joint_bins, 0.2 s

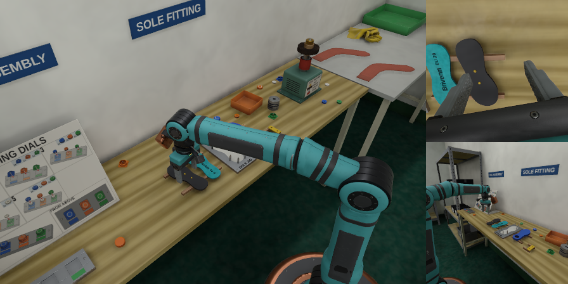R joints -5 0 94 0 85 9, 658 58 135, 0 1 -100, 6 100 1, 75. Camera 176 638 976, 39 -62 -68, -85 -53 -1

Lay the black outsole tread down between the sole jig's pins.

137 133 130 126 121 120 174
